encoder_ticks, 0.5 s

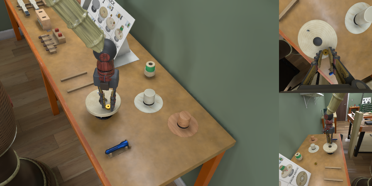R joints 29 25 34 86 0 34 99, 541 -280 947, 1 -1 -100, 80 -61 1, 23. Torso joints 333. Camera 208 -961 1790, 41 57 -71, 84 -54 5
2375,2334,2436,3031,2045,2431,3171,23,333

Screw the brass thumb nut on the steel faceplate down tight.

2377,2328,2440,3035,2046,2424,3553,34,333
